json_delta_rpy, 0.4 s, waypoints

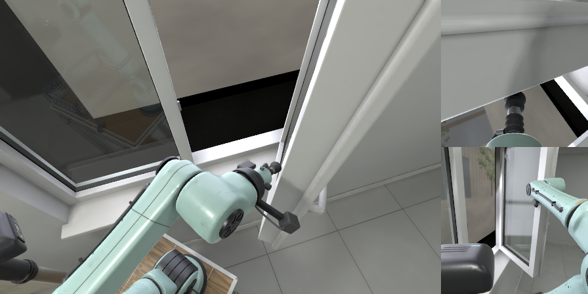R 537 -228 1550, 82 -27 -50, -53 -5 -85, 40. Camera 282 -258 1987, 47 30 -83, 48 -88 -5

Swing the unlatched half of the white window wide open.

{"arm": {"position": {"x": 3.4, "y": -59.0, "z": 0.3}, "rotation": {"roll": -0.1, "pitch": -0.1, "yaw": -0.1}}}
